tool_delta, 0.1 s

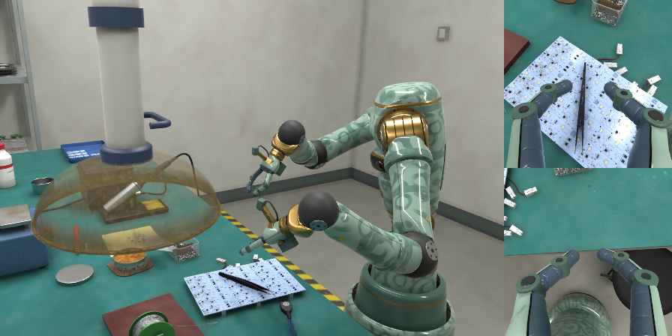R 7 374 999, -55 77 -33, -50 1 87, 13, tips 0 -12 96, 0 12 97. L -1 390 737, -67 62 41, 53 0 85, 24, tips 0 18 96, 0 -17 97. Camera 481, 0 30 95, 100 -1 0

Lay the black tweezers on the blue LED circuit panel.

R500500500t500501500i500500500 L514502490500500500500t500500500i500499500
